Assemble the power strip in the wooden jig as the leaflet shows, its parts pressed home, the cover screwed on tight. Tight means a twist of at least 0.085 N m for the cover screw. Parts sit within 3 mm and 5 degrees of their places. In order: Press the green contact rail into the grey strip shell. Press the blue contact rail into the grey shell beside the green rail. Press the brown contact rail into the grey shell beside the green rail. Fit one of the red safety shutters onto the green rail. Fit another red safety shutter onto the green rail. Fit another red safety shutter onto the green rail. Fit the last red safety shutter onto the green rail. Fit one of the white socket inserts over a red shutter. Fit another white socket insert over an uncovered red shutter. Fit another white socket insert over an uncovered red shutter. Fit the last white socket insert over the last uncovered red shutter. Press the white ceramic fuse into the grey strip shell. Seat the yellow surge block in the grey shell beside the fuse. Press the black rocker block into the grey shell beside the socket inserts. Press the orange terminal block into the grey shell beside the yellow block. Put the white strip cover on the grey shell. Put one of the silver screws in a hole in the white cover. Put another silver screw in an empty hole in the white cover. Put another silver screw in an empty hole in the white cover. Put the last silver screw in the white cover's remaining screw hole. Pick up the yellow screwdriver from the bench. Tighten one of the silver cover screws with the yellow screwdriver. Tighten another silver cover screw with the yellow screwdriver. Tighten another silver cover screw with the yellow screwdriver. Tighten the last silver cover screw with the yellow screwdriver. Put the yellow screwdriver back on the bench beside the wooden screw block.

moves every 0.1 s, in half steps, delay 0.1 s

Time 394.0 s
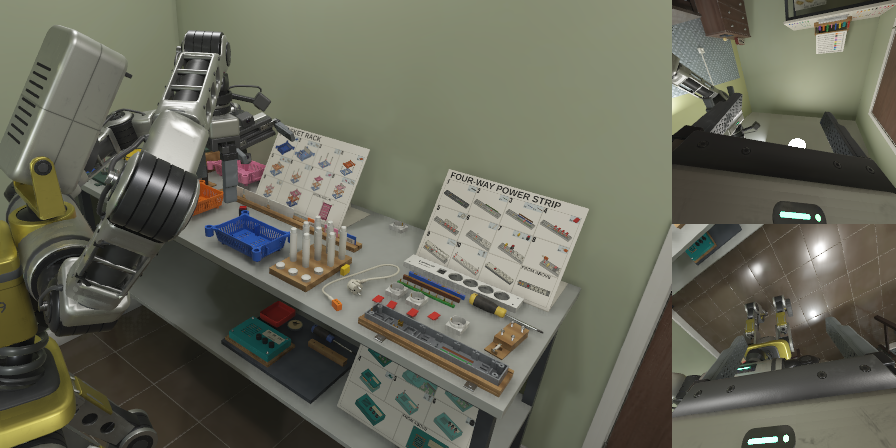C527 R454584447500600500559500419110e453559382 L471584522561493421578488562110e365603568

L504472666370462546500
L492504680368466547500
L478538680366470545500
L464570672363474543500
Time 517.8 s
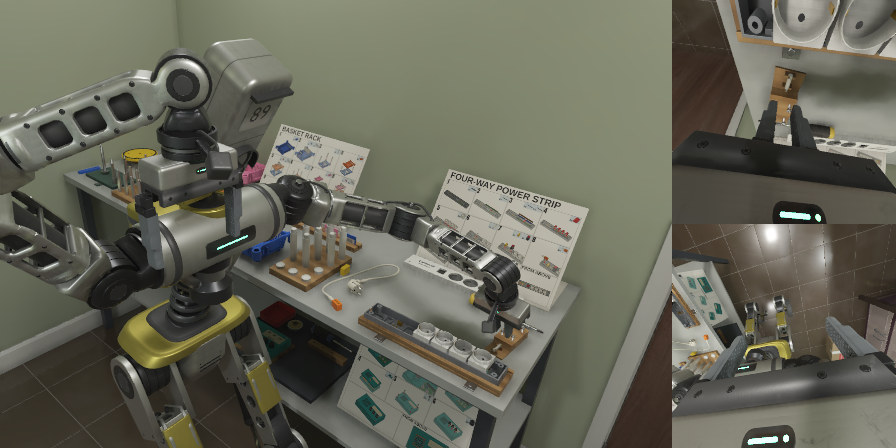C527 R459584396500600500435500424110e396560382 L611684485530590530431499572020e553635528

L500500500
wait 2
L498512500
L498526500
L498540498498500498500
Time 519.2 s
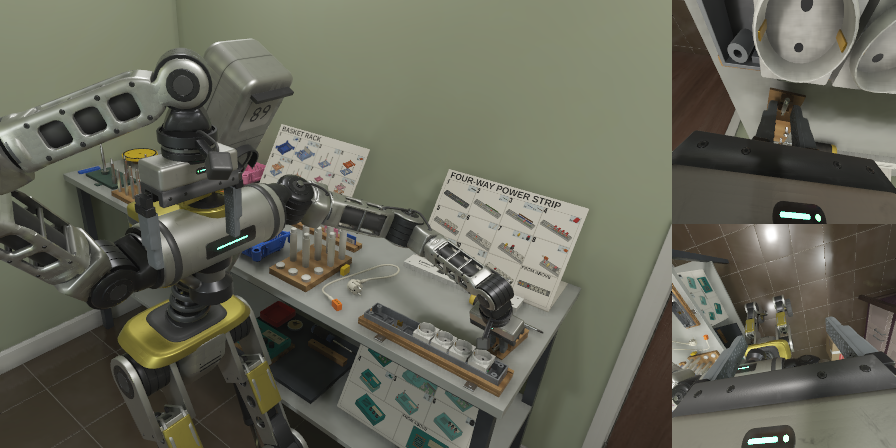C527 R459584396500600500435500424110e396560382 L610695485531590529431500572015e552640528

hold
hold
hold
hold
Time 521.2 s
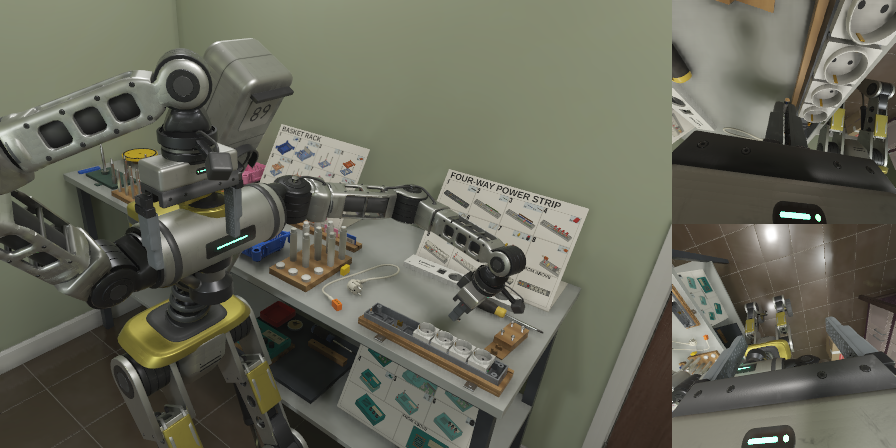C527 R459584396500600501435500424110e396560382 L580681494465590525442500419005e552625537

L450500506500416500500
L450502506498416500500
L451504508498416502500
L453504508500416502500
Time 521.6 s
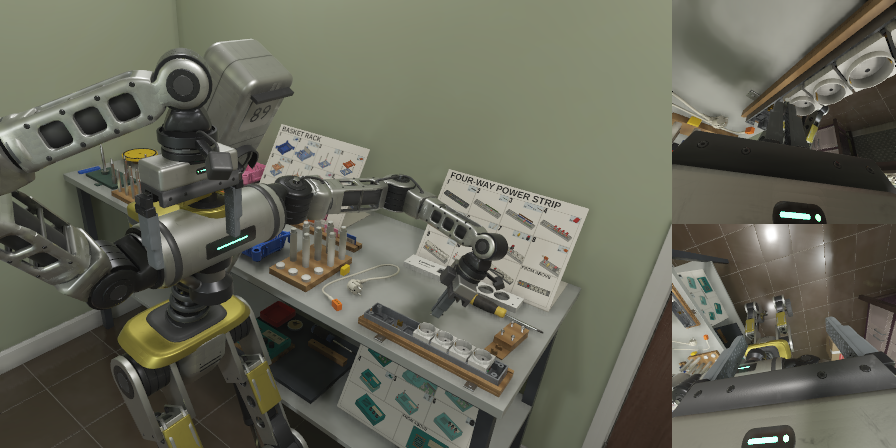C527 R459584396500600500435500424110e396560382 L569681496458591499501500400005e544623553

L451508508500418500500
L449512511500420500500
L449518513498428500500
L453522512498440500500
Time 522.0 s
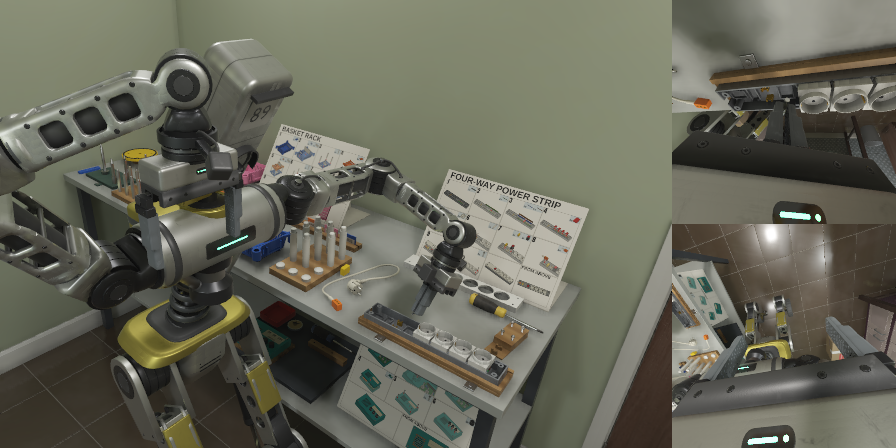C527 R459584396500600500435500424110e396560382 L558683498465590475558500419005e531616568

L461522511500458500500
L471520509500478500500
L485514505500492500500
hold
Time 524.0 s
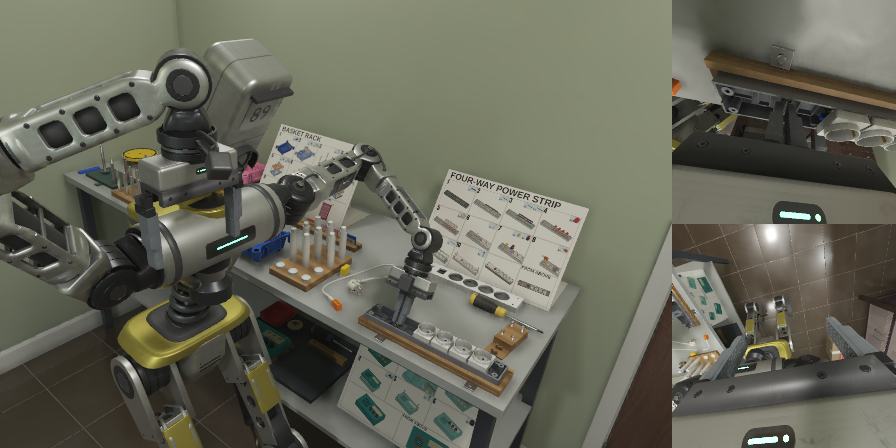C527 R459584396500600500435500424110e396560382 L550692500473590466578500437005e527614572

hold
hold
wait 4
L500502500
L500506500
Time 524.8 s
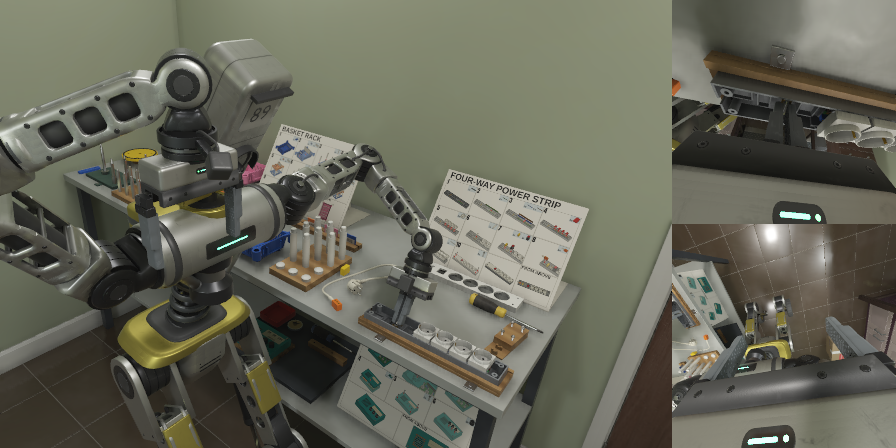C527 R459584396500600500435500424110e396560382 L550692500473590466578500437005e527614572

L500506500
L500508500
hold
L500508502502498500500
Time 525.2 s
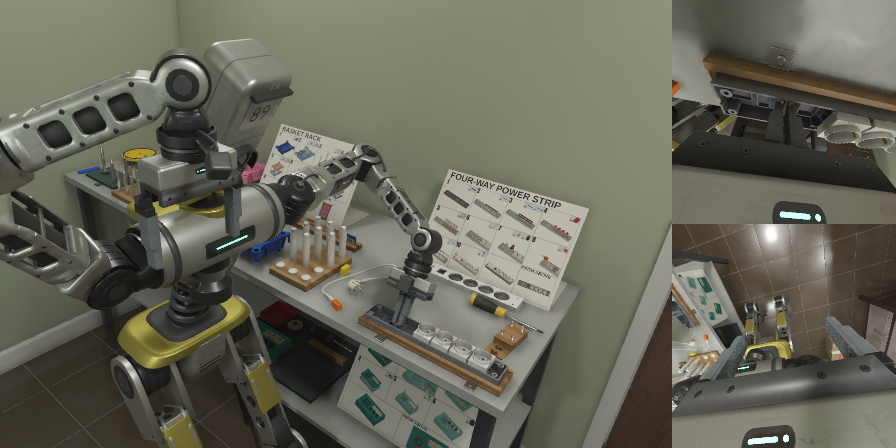C527 R459584396500600500435500424110e396560382 L550693500473590466578500437005e527614572

hold
hold
L500504500
L500502500500500500510
L500502500500500500508
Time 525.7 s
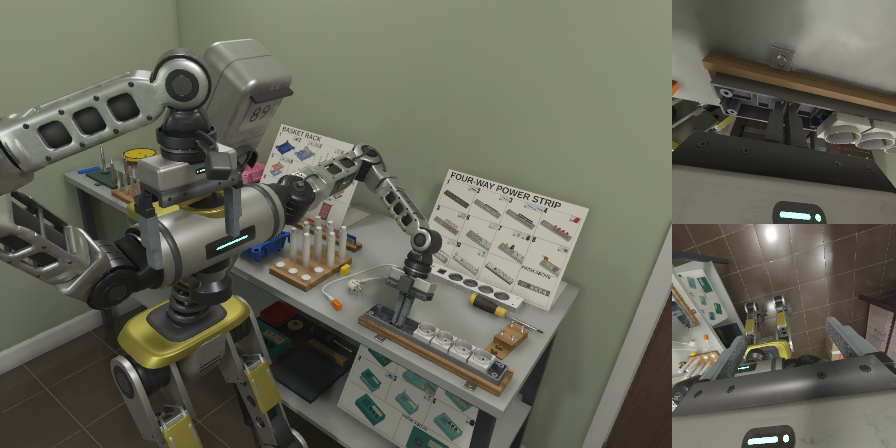C527 R459584396500600500435500424110e396560382 L550693500473590467578500438007e527614572

hold
hold
L500500500500500500497
hold
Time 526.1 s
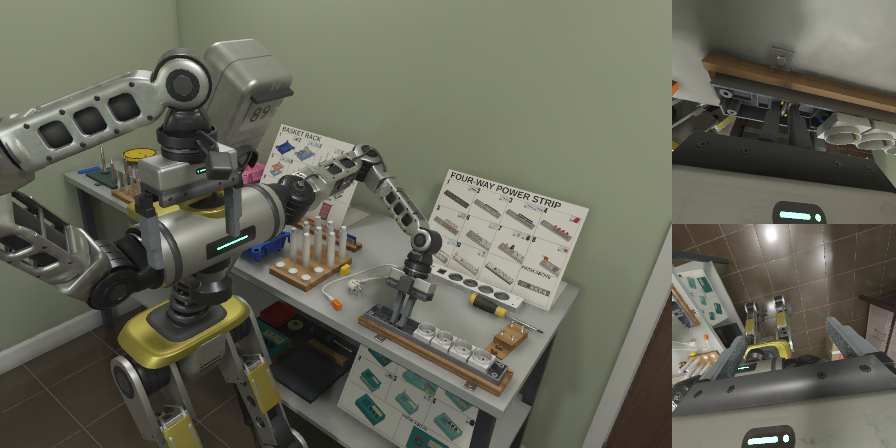C527 R459584396500600500435500424110e396560382 L551693500473590466578500438013e527614572

hold
L500486502
L499470504500502500500
L492458513500512500500
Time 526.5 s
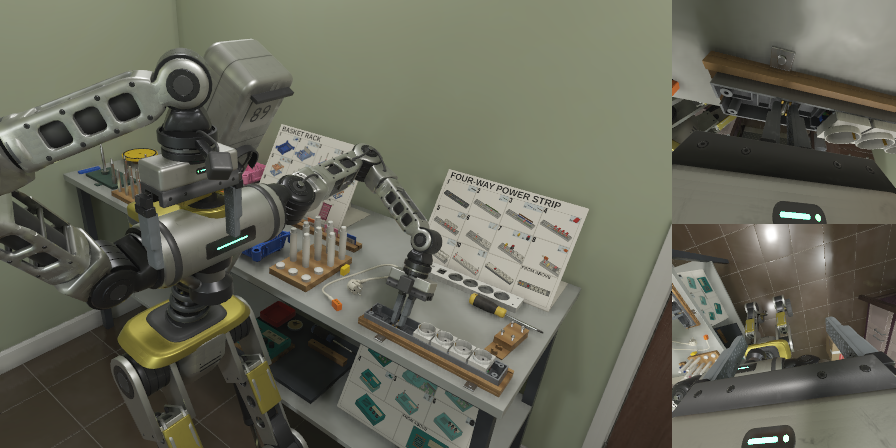C527 R460584396500600500435500424110e396560382 L551691500473590467578500438010e526613573

L483454529500526500526
L467460558498546502500
L453470583497564505500
L446480600499576504500
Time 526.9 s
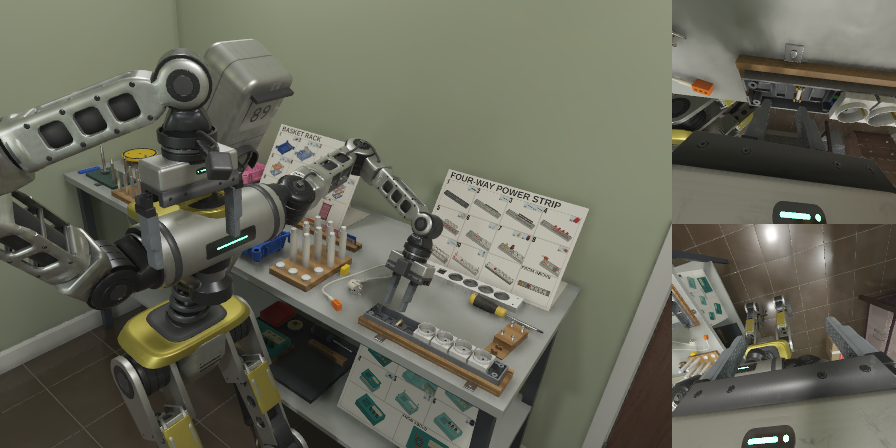C527 R459584396500600500435500424110e396560382 L545682510465590474560500420036e519608576

L444486611499582504500
L441494618499582506500e454478516
L439498622501582506500e444474518
L442502625503582506500e442468514
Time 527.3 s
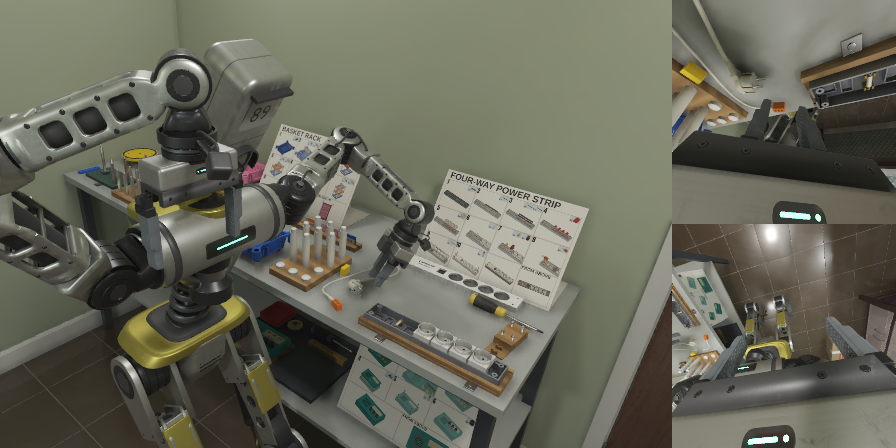C527 R459584396500600500435500424110e396560382 L533680534453588498504500400036e508602581

L442506625503578506500e439460508
L450510610503562504500e440460504
L459510592503546504500e444468503
L469510566502528502500
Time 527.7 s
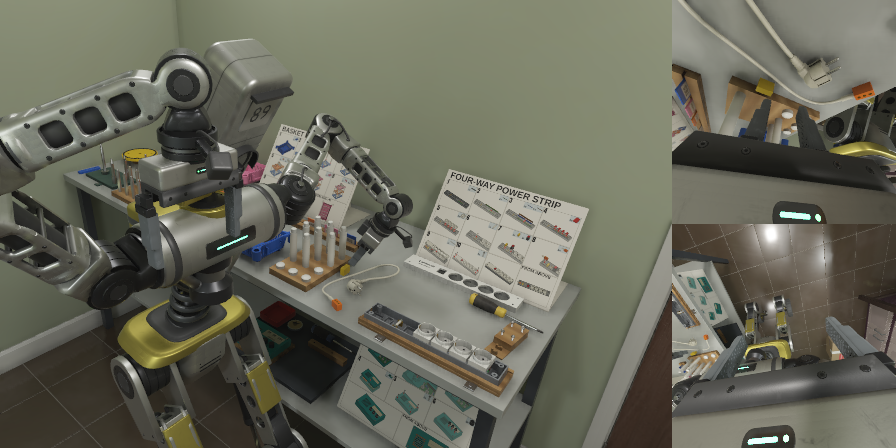C527 R459584396500600500435500424110e396560382 L522681559456587523454500411036e495595582

L481508542500514502500
L491504520
L497502507
hold
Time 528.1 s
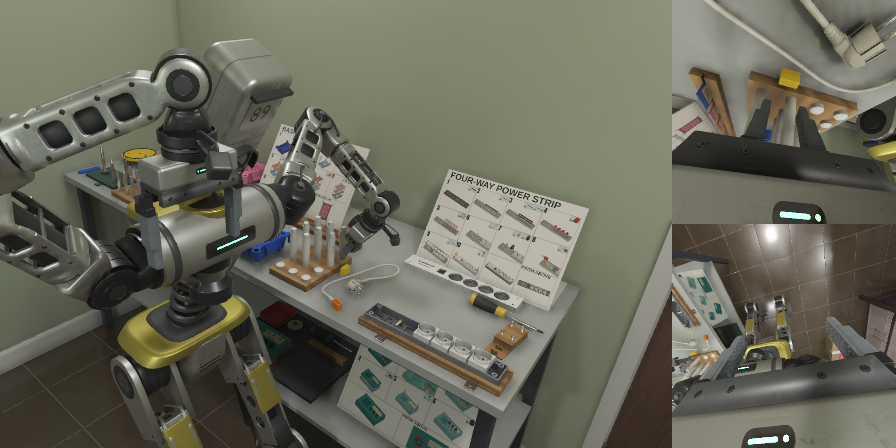C527 R459584396500600500435500424110e396560382 L519682567458586527446500416036e492593582

hold
hold
L502514500500504498500
L502530498500508498500
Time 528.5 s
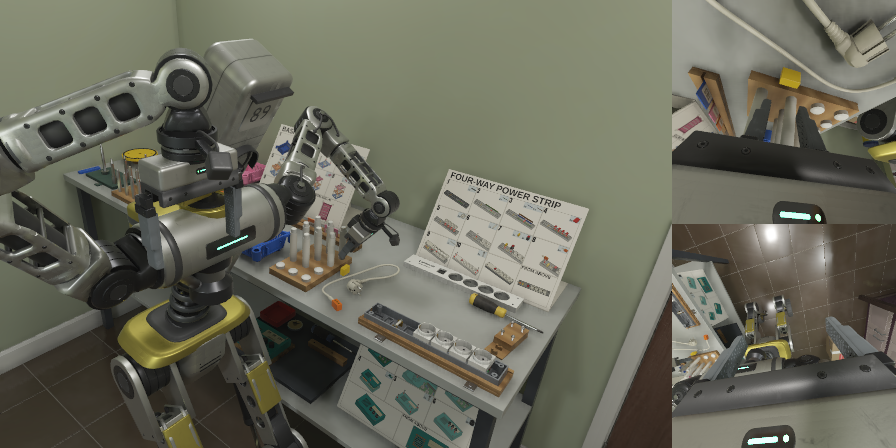C527 R459584396500600500435500424110e396560382 L519683567459587527445500417036e492593582

L500544498502510500500
L500550498502508500500
L500542500500506500500
L500528500
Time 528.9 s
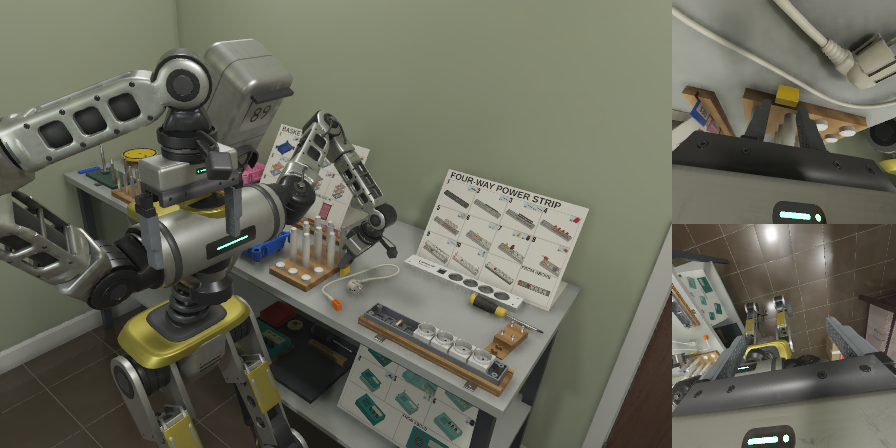C527 R460584396500600500435500424110e396560382 L519693567460586531440501420036e499596582

L500514500
hold
hold
L500500500500500498464
hold
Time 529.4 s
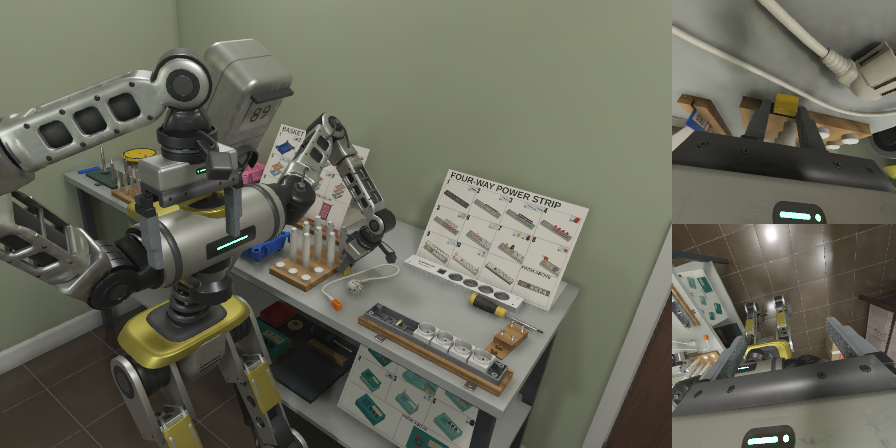C527 R459584396500600500435500424110e396560382 L519695567460587531439500420036e500597582

L500500500500500500500
hold
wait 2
L501484496
L506470489
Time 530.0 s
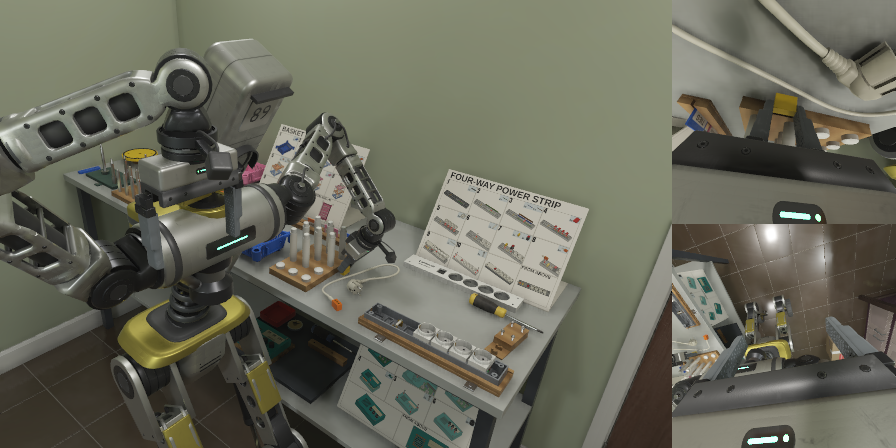C527 R459584396500600500435500424110e396560382 L519695567461587531439501420029e499596582

L513460467e498504500
L525460443e514516502
L534466425e542528497
L538476412500502502500e565538491
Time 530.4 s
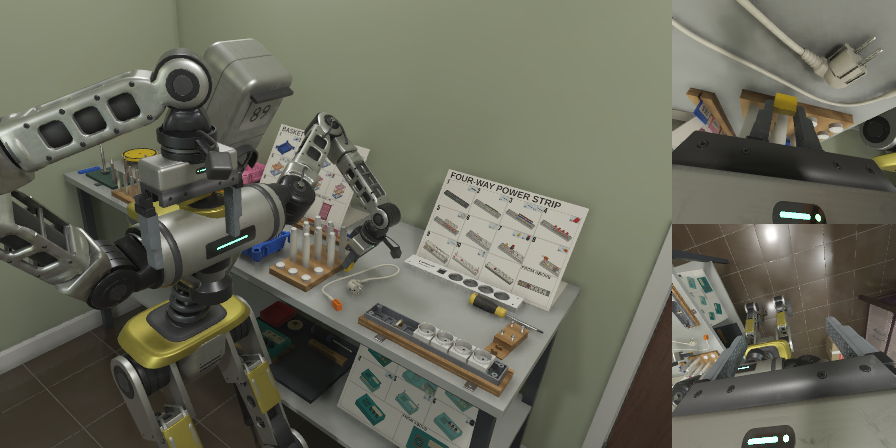C527 R459584396500600500435500424110e396560382 L523686558461587531439501420029e503599582

L541484406
L541488406
L541492406
L541498406498502500500
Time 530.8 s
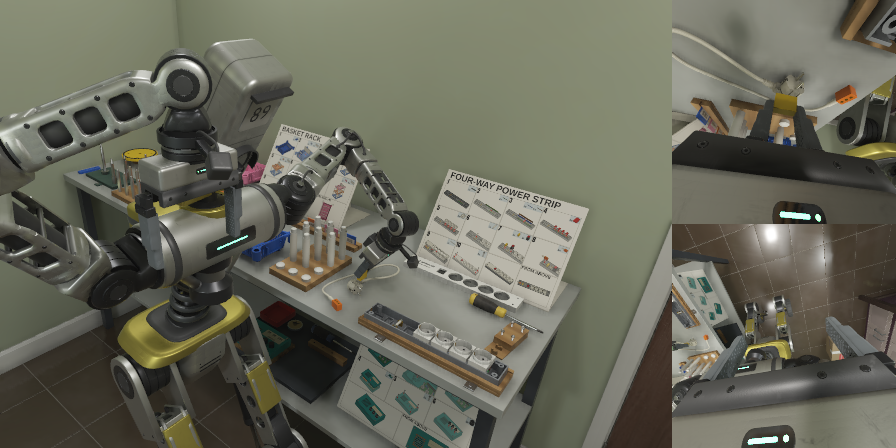C527 R459584396500600500435500424110e396560382 L531682537461586531439501421029e520609576

L541502406
L541504408
L539506416
L532506426
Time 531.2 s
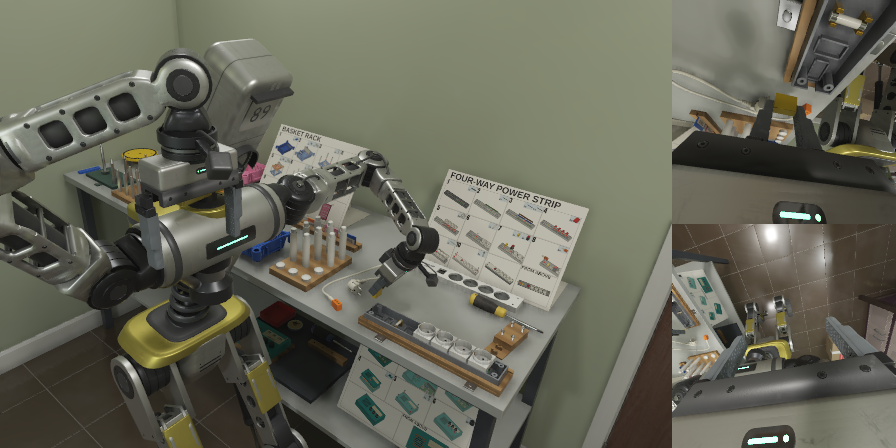C527 R459584396500600500435500424110e396560382 L540683517460586531438500422029e537620563

L525506443
L516506463
L508504485
hold
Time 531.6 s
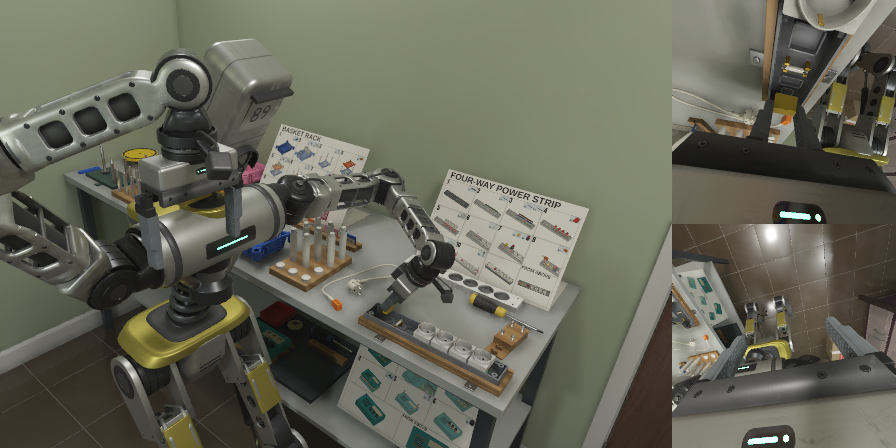C527 R459584396500600500435500424110e396560382 L544684506461587531438500422029e542625556

L500500500
hold
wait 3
L500512500489502496500
L500522498481502493500
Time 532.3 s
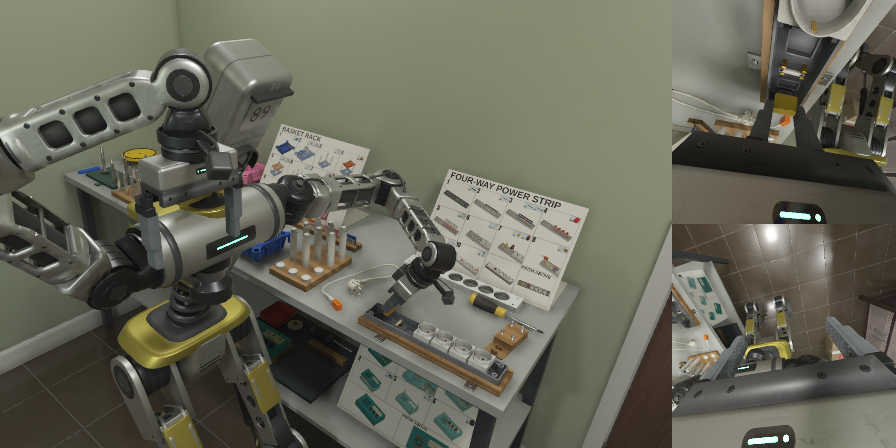C527 R459584396500600500435500424110e396560382 L544684506461587530438499422029e541624557

L500524498483500495500
L500522498489500496500
L500518500
L500512500
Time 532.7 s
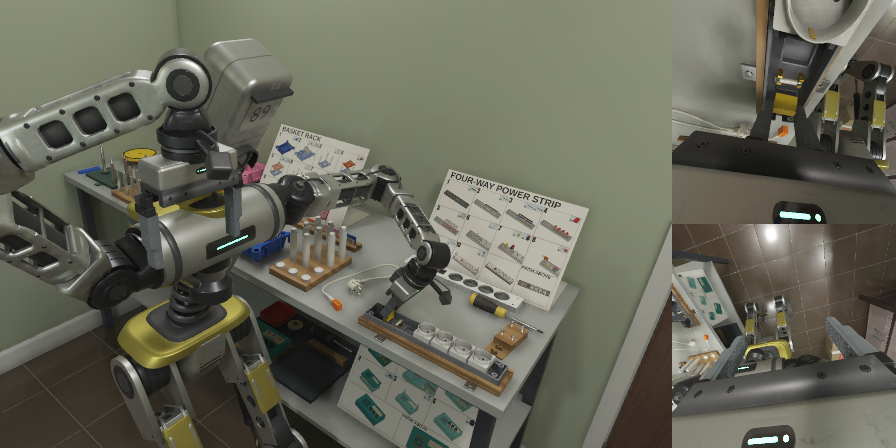C527 R459584396500600500435500424110e396560382 L544689505465591521437493422029e539623560

L499506506
L498504512
L498506511502500502500
L499506504507500503500
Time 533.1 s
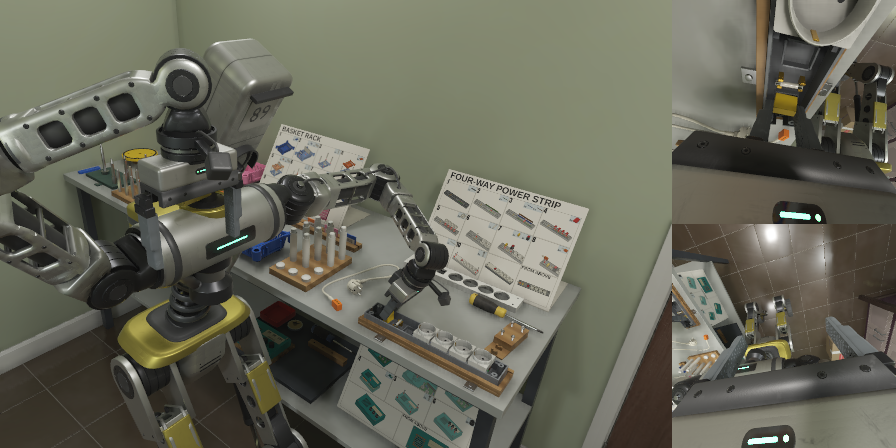C527 R459584396500600500435500424110e396560382 L544691506465592520437493423029e539623561

L500506498517500505500
L501508494522500509500
L501506494515500506500
hold
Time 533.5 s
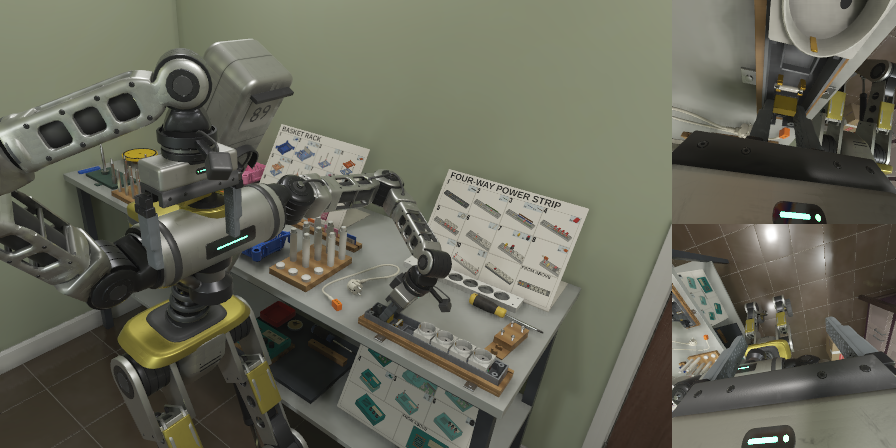C527 R459584396500600500435500424110e396560382 L544692506461587531437499422029e543627555

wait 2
L500506498
L500510498
L500512498
L500516498
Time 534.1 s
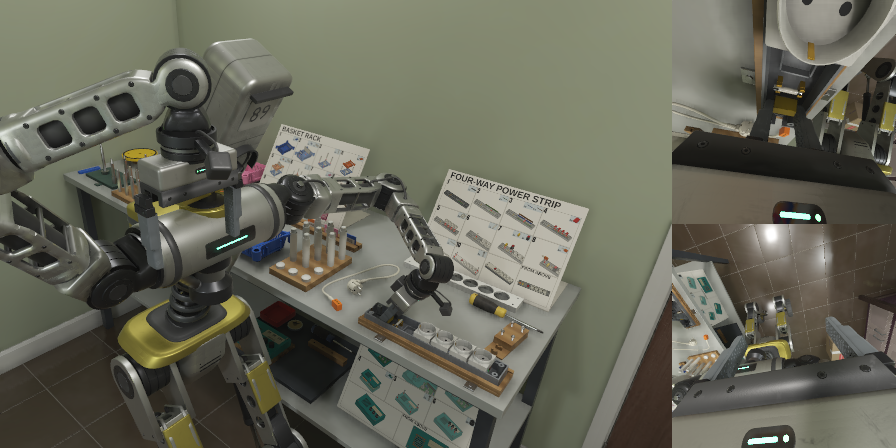C527 R459584396500600500435500424110e396560382 L544692506461586532437501422029e543627554

hold
hold
L500506498
L500498498498500500510
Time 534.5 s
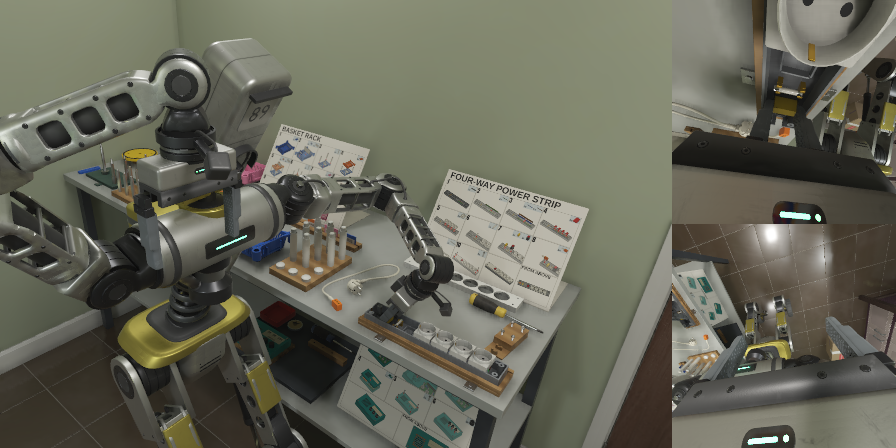C527 R459584396500600500435500424110e396560382 L544692506461587532437501422029e543627554

L500496498498500500503
hold
L500498500
hold
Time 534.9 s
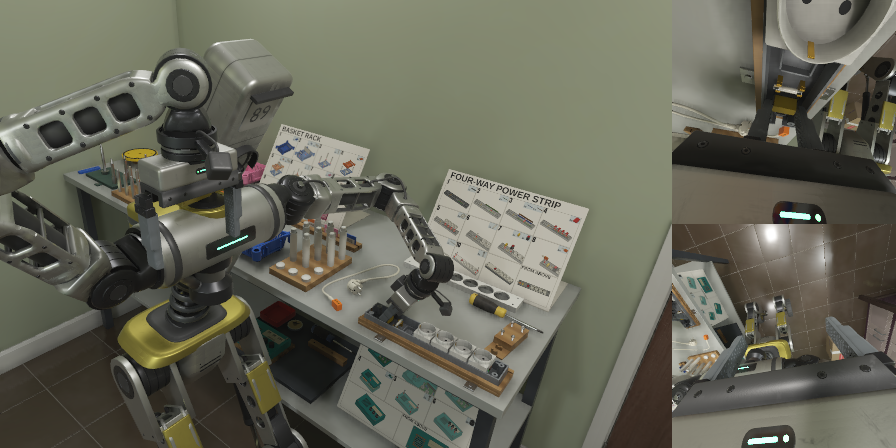C527 R459584396500600500435500424110e396560382 L544691505461587531437500422032e543627555

hold
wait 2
L503486504
L508472509
L521464529500500498500
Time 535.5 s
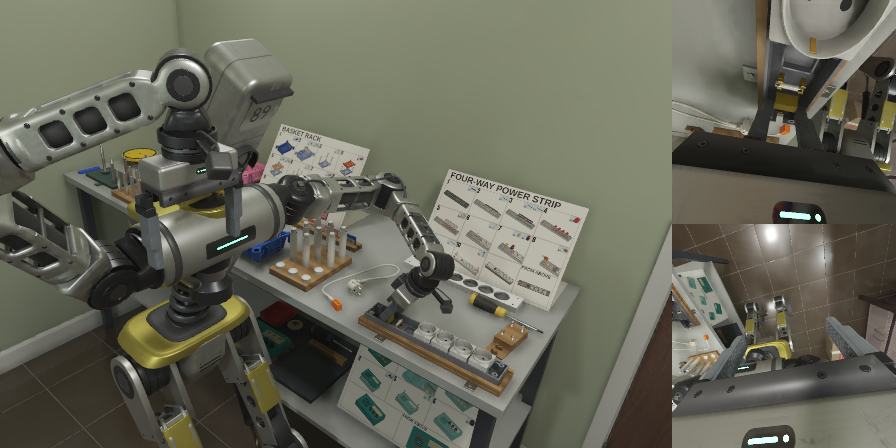C527 R459584396500600500435500424110e396560382 L545689506461587531437499422032e542626555

L538462554499502496512
L552464578499506494500
L553466588497512494500
L554466592497514494500
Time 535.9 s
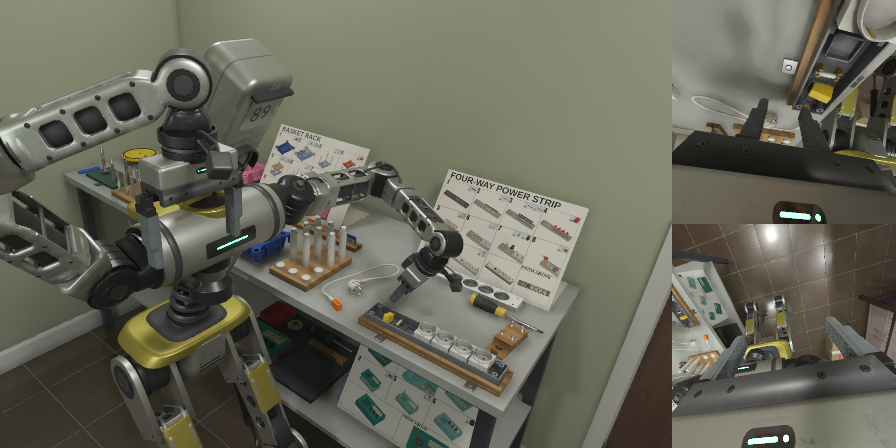C527 R460584396500600500435500424110e396560382 L555681521465589531434500425044e536619564

L554472594495514493500
L555478596492516491500
L553480599492520491500e459480533
L549484599490522490500
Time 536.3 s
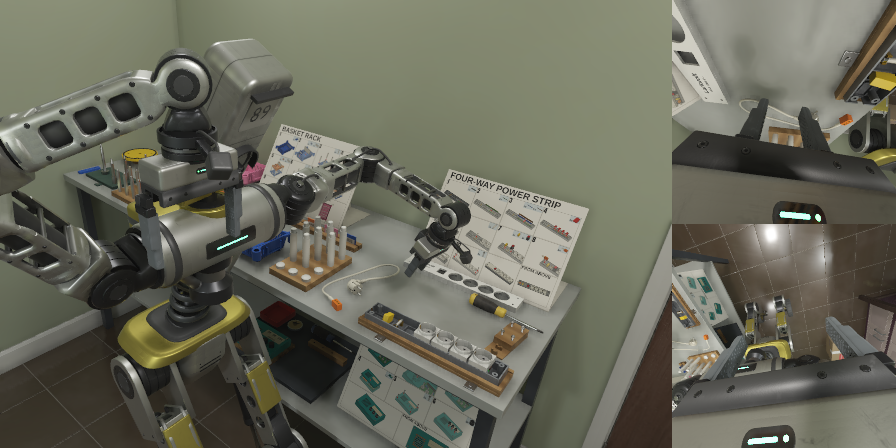C527 R459584396500600500435500424110e396560382 L567675542474592530425500434044e527613572

L547488598488522490500
L540492595490522491500
L532496584490522491500
L514502557491518493500
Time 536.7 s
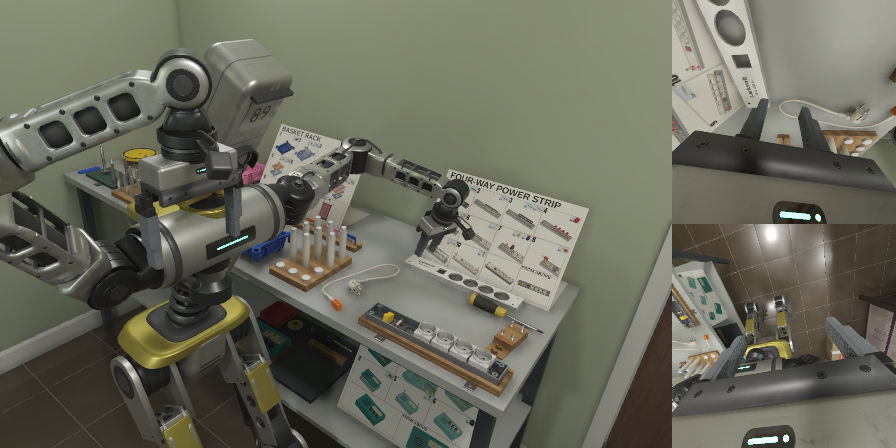C527 R459584396500600500435500424110e396560382 L576673562484596525415500447044e519609576

L496504527493512495500
L493504507
hold
L500500498
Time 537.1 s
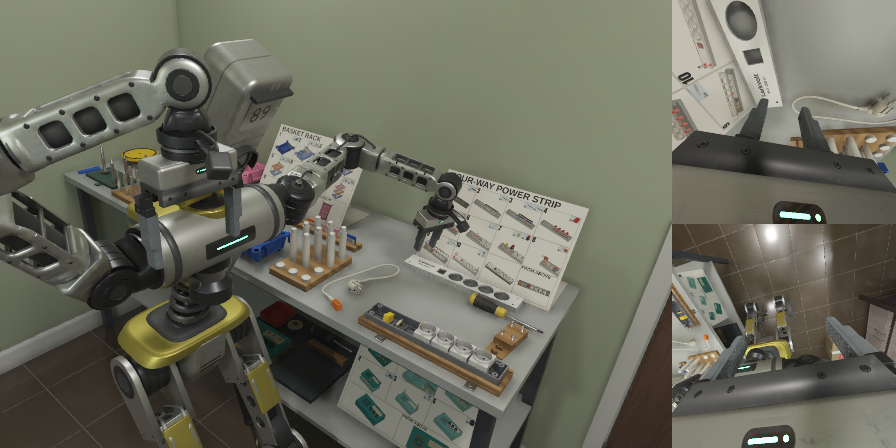C527 R459584396500600500435500424110e396560382 L576674565487597522413500452044e516608578

hold
L500500498
L494502487
L487506472500498498500
L476508451497494496500
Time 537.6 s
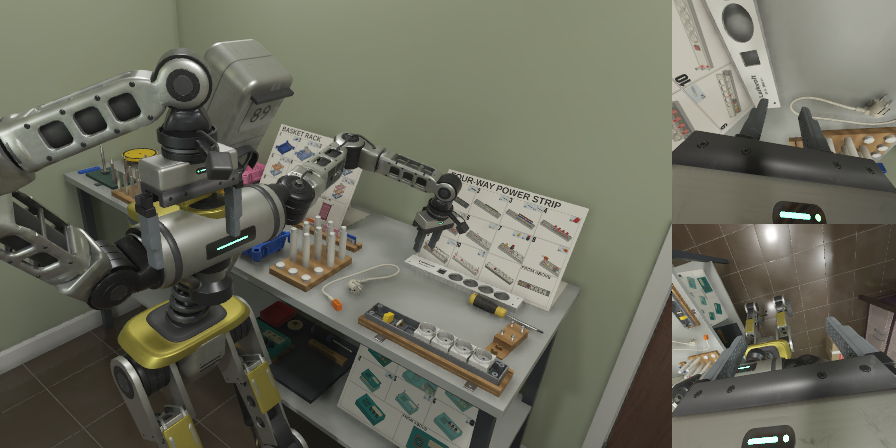C527 R459584396500600500435500424110e396560382 L574674562488597522413500451044e516608578

L466508433493490497460e491506506
L462508419491484495460
L459510412491482493474
L456512408489480494500
